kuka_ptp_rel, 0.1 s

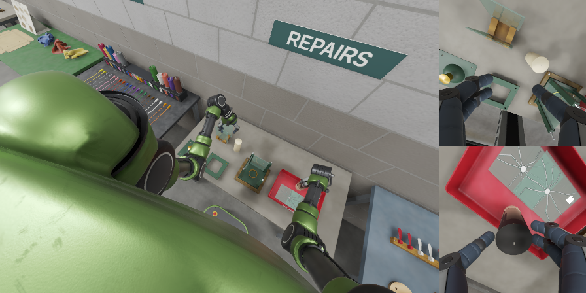R joints 3 12 73 -29 -59 -129, 581 -290 123, -2 2 -100, -70 71 3, 54, tips 0 -36 145, 12 35 146, -12 35 146. L joints 15 15 90 41 -99 102, 565 280 251, 0 0 -100, 32 -95 0, 59, tips 0 39 145, 12 -37 146, -12 -38 146. Torso joints 831. Base. Camera 90 36 1018, 40 26 -88, 54 -84 0

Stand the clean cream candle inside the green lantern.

R: GRIP(58.6)
L: GRIP(59.9)
